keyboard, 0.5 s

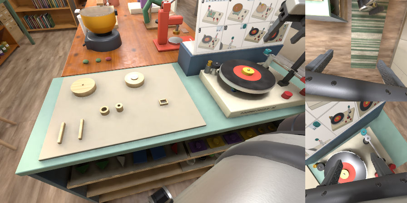R 408 191 445, 7 93 35, 99 -1 -17, 70. L -431 177 -52, 0 100 0, 4 0 -100, 110. Base. Head -32 48. Camera 387, 0 74 67, 100 0 0

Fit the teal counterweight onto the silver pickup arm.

R> r1 s2
